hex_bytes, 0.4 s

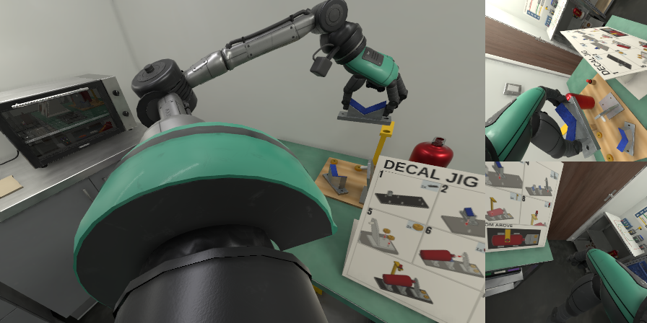R 388 349 -96, 0 100 0, 99 0 17, 96, tips 15 -12 123, 21 106 124, 4 106 125, -13 107 122, -28 104 102. L 278 185 448, 22 90 38, -86 -1 52, 66, tips 16 -6 125, 24 -87 125, 6 -87 125, -10 -42 56, -22 -42 51. Base. Head 80 34. Camera 523, -6 57 82, 100 10 0

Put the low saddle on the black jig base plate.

80080080080080080000080080080080080080080080080080080080080080080080080080080080080077F800800800800800800800800800800800800800800800699A4F8F4800800
